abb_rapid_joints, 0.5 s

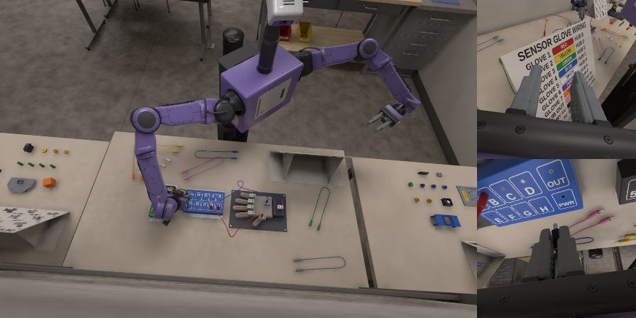R joints 44 117 92 102 103 91 -7, 173 -529 928, -24 52 -82, -82 -56 -12, 10. L joints 122 57 25 68 54 -120 102, 498 344 1121, -15 -96 -24, -99 15 0, 38. Torso joints 823. Base. Camera 553 -604 1960, -33 34 -88, 63 77 6
T_ROB_R: MoveAbsJ [44.4,117.5,91.8,101.7,102.5,90.9,-6.5], vmax, fine, tool0;
T_ROB_R: g_MoveTo 10.2;
T_ROB_L: MoveAbsJ [121.9,57.3,24.9,68.1,54.0,-120.1,101.8], vmax, fine, tool0;
T_ROB_L: g_MoveTo 37.7;
Set_torso [822.9];
Set_base [0.0,0.0,0.0];

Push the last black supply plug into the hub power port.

T_ROB_R: MoveAbsJ [43.1,108.9,86.9,95.9,101.5,89.0,-1.2], vmax, fine, tool0;
T_ROB_R: g_MoveTo 0.3;
T_ROB_L: MoveAbsJ [121.8,57.3,24.9,68.1,54.0,-120.2,101.8], vmax, fine, tool0;
Set_base [-0.1,0.0,0.0];
